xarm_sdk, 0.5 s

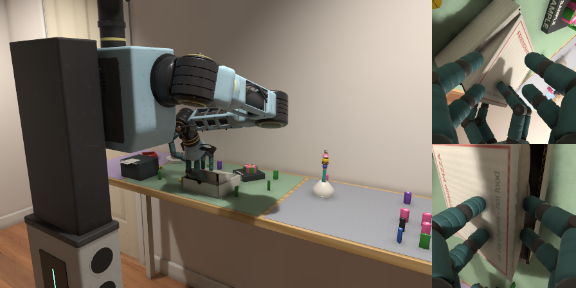R 412 2 883, 45 0 -89, -89 0 -45, 33, tips 19 -25 131, 19 25 131, -19 24 131, -19 -24 131. L 458 101 925, 27 -58 -77, 72 -40 56, 38, tips 19 27 131, 19 -27 131, -19 -28 131, -19 27 131. Base. Camera -497 -673 1245, 81 55 -22, 56 -83 -1
right.set_servo_cartesian([411.7, 2.1, 883.2, -153.4, 0.1, -90.1])
right.set_gripper_position(253)
right.move_thumb(18.6, -24.6, 131.0)
right.move_index(18.6, 24.8, 130.9)
right.move_middle(-18.6, 24.2, 130.8)
right.move_ring(-18.6, -24.0, 130.6)
left.set_servo_cartesian([457.9, 100.5, 925.4, 144.0, 17.9, 48.3])
left.set_gripper_position(286)
left.move_thumb(18.6, 26.9, 131.3)
left.move_index(18.6, -26.9, 131.3)
left.move_middle(-18.6, -27.7, 131.1)
left.move_ring(-18.6, 27.4, 131.3)
base.move(0.0, 0.0, 0.0)

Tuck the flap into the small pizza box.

right.set_servo_cartesian([408.0, 1.1, 873.1, -157.6, -0.2, -90.1])
right.set_gripper_position(150)
right.move_thumb(18.6, -22.2, 130.1)
right.move_index(18.6, 19.6, 129.8)
right.move_middle(-18.6, 19.9, 129.8)
right.move_ring(-18.6, -19.8, 130.2)
left.set_servo_cartesian([458.6, 100.4, 925.0, 144.1, 17.9, 48.3])
left.move_thumb(18.6, 26.6, 131.2)
left.move_index(18.6, -26.5, 131.3)
left.move_middle(-18.6, -27.9, 131.0)
left.move_ring(-18.6, 27.2, 131.4)
